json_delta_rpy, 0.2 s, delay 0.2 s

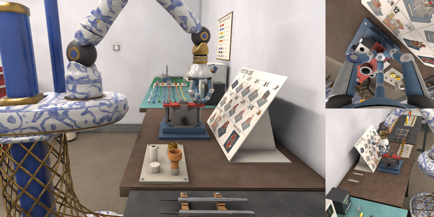R 519 -73 142, 3 3 -100, -8 -100 -3, 19, tips 0 -16 147, 16 9 146, -16 10 146. Base. Camera 156 -967 337, 22 95 -24, 97 -23 -1

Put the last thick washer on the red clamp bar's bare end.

{"arm": {"position": {"x": 0.1, "y": -0.2, "z": 1.7}, "grip": 0.03}}
